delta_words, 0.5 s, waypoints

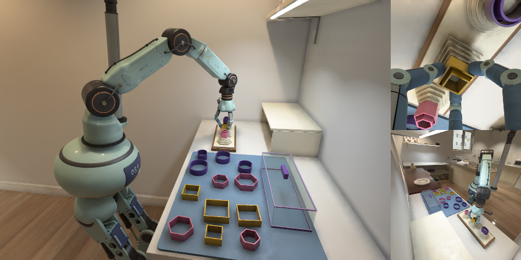R 159 446 1137, -1 100 0, 99 1 -15, 37, tips 0 -25 146, 23 14 146, -24 13 146. Base. Camera 525, -1 38 92, 100 2 0

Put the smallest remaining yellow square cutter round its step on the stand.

R right 0 open 15t500491500i507505500m493505500 B500500500
